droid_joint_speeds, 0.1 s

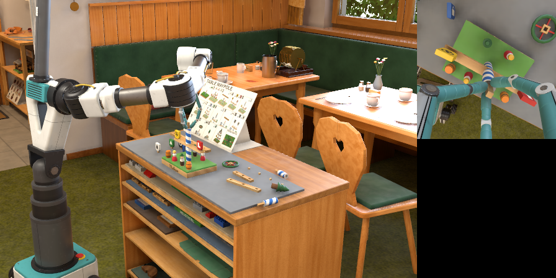R joints 120 66 -100 102 -79 98 -41, 504 -308 956, 0 0 -100, -21 -98 0, 8, tips 0 -4 198, 12 6 200, -11 6 200. Torso joints 242. Base. Camera -986 -1862 1628, 68 66 -32, 69 -72 0

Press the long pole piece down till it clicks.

[-0.03, 0.00, -0.01, 0.01, -0.02, -0.03, 0.01, 0.95, 0.000, 0.000, 0.000, 0.000, 0.000, 0.000, 0.000, 0.000, 0.000, 0.000, 0.000, 0.000, 0.00]
